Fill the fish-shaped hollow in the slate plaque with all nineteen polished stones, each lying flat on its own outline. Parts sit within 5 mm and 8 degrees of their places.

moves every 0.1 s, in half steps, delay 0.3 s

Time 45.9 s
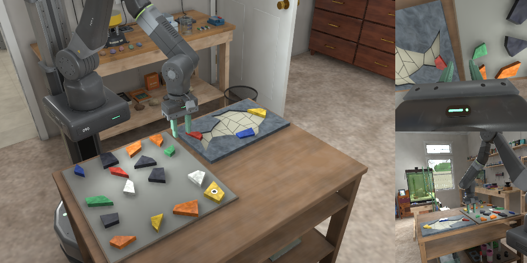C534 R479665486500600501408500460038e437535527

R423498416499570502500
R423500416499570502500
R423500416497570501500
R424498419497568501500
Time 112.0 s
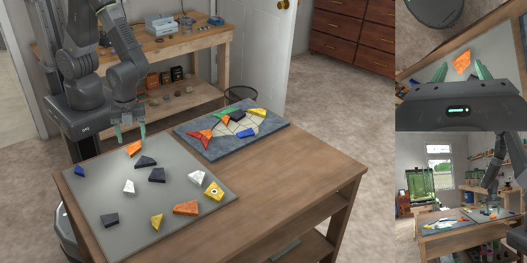C534 R441670487500600499599500516067e422528524

R497514501500500500500
R497516501
hold
hold
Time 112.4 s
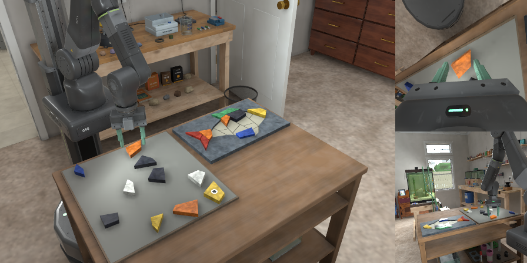C534 R441674487500600500599500517061e426531521

R499498502
hold
R500500500500500500460
R500500500500500500460
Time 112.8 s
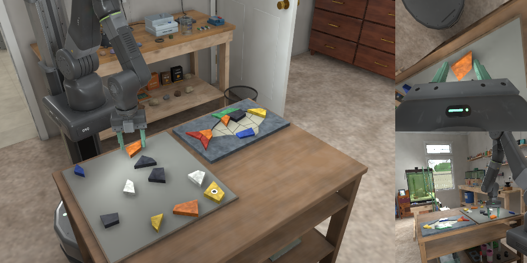C534 R441676487500600500599500517061e427532520

R499498502500500500460
R499498502500500500460
R499498502500500500490
R499492502500500500490
R497484501500500500490
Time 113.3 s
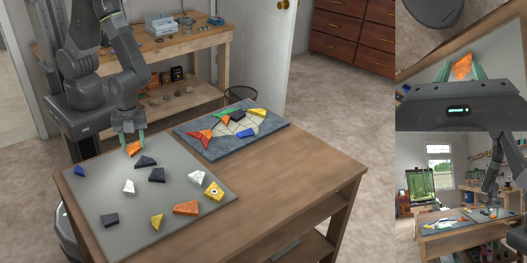C534 R441676487500600500599500517052e427532520

R497476501
R502472501498498499500
R510476504498488499500
R521482508500476500500
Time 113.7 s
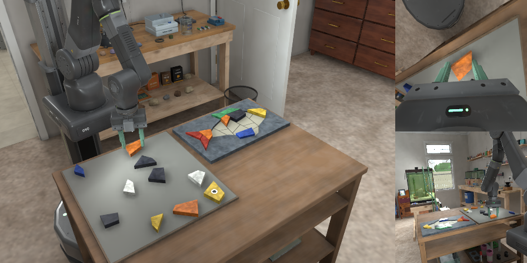C534 R441674487500600500599500517052e425530522

R538484515500458500500
R554484520500442500500
R562486522500434500500
R564488522500430500500
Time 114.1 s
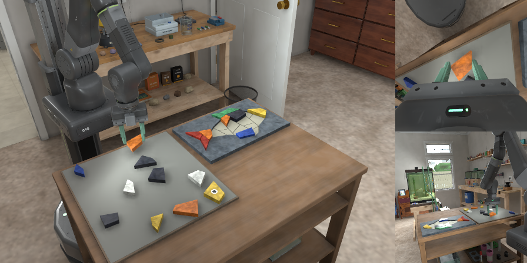C534 R444669488500600500596500530051e424528526

R564490522500428500500
R564492522501428498500
R562492522501430498500
R562494522500430500500
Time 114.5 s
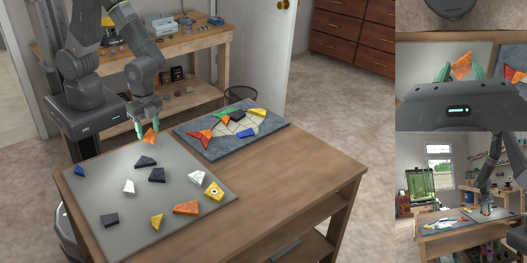C534 R456667492500600500574500567051e427529529

R562496522500430500500
R564498522500428500500
R564498522500428500500
R564498522501430498500
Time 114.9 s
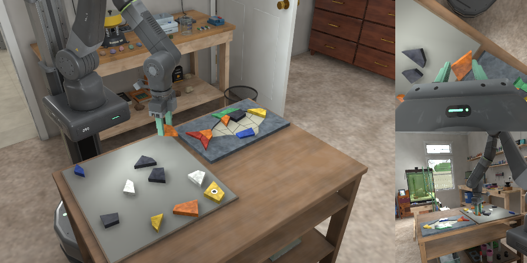C534 R470666496500600500529500596051e433530533

R562498522501430498500
R562498522500430500500
R562498522498428499500
R563498521501428498500
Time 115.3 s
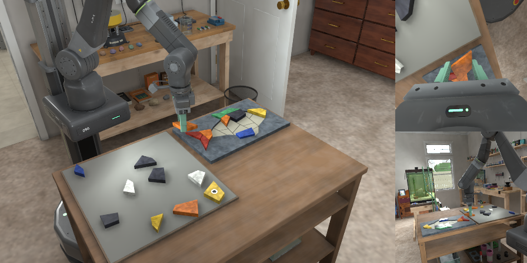C534 R487665502500600500469500595051e441534536

R563500521501430498500
R562502522500430500500
R562502522498428499500
R562504522501428498500
